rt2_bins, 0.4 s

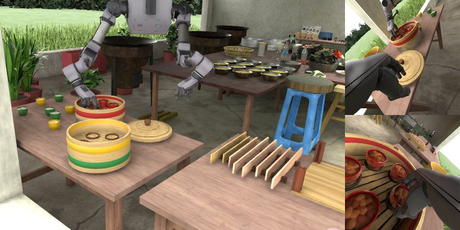R 488 -383 117, -1 0 -100, 64 76 0, 56, tips 14 11 124, 24 82 125, 5 82 126, -12 43 56, -28 40 51. L 557 129 188, -2 0 -100, -1 100 0, 32, tips 15 -23 124, 23 -71 125, 5 -70 125, -11 -40 66, -27 -38 59. Base. Camera 2163 -311 711, -91 22 -35, 21 98 5

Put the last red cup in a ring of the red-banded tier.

0 128 129 141 128 128 130 71 128 123 128 129 133 128 128 133 128 128 126 132 128 127 132 128 128 128 128 128 128 169 128 128 128 128 128 128 128 128 128 128 128 128 128 128 128 128 128 128
